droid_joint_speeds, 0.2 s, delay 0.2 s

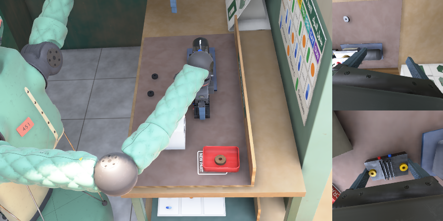R joints 99 2 -93 85 -81 88 -113, 717 268 27, 0 0 -100, -27 96 0, 100. L joints 16 113 -1 111 117 -96 19, 534 619 237, 0 0 -100, 0 100 0, 110. Torso joints 474. Camera 1005 -724 1125, -27 62 -73, 95 31 -9

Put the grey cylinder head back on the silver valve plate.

[0.02, 0.00, 0.02, -0.01, 0.02, 0.02, 0.00, 0.19, 0.00, 0.00, 0.00, 0.00, 0.00, 0.00, 0.00, 0.00, 0.001]
